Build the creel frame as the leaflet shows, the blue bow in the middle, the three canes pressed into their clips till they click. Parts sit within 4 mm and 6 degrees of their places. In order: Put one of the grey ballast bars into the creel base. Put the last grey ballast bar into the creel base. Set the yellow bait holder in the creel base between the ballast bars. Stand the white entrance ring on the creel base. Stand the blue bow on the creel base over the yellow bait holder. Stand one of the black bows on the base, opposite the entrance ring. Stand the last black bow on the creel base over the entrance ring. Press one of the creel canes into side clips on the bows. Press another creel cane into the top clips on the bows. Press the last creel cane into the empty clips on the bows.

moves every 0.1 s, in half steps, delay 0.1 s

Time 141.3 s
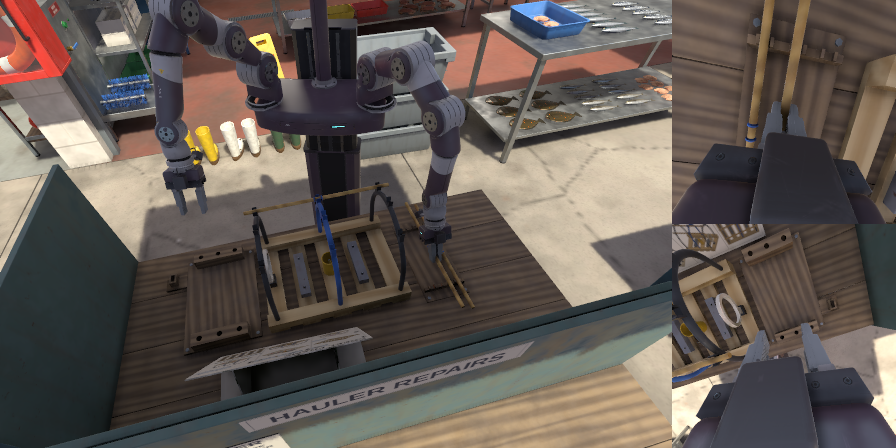C548 R389681423501594465400498494048e405567475 L573750427509593464403500476011e564628455

L478422481500522500500
L475410479500528500500
L470402478500532500500
L470398478501532502500
L470396478501532502500
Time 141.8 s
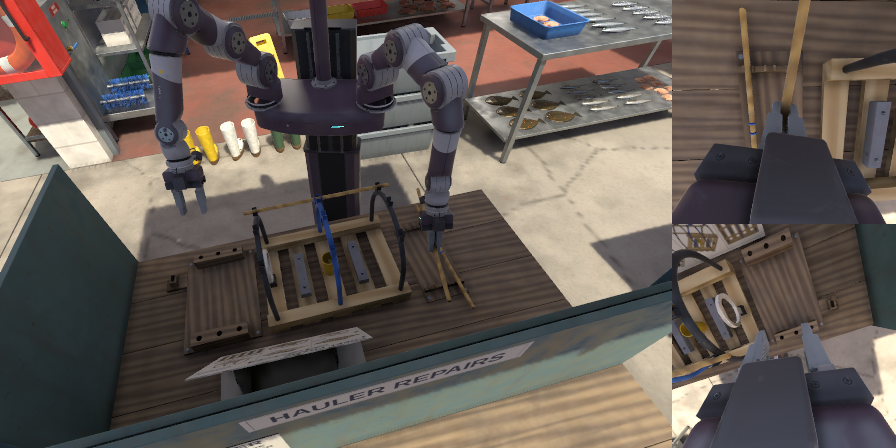C548 R388681423501594465400498494048e405567475 L567729422501593462400501499011e560607455

L470396478501534502500
L468398477499534503500
L466398478498534501500
L460400481500536500500
L451408485501536502500
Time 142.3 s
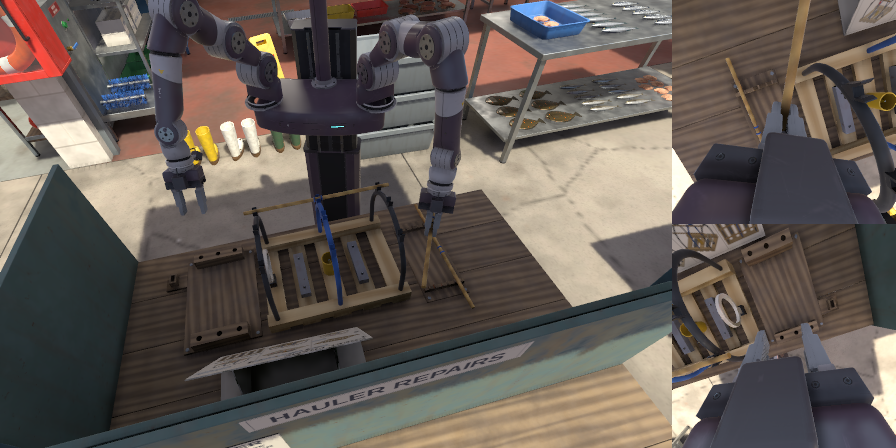C548 R388681423501594465400498494048e405567474 L559700415489593464404500529011e555581456

L443416491501536502500
L434426495500538500500
L425436499500538500500
L417450505501538502500
L407462509501538502500
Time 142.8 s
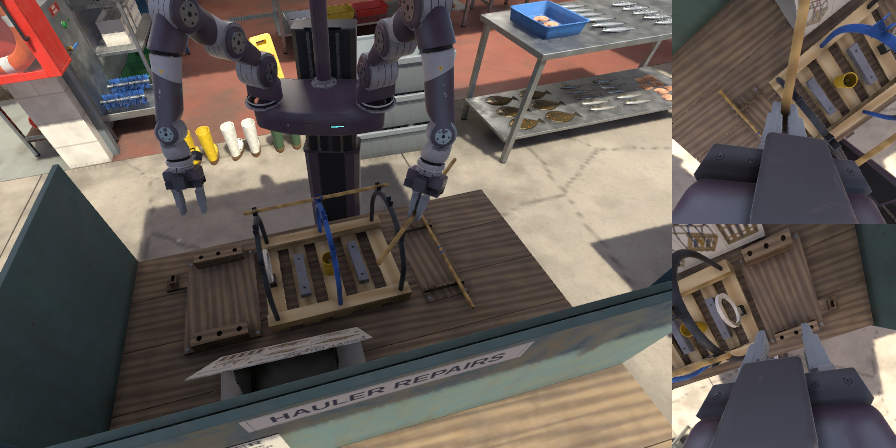C548 R388681423501594465400498494048e405567475 L543679412478593469420501559011e544565463

L401476514501538502500
L394484518500538500500
L394494522500534500500
L394502524501532502500
L394506524499532503500
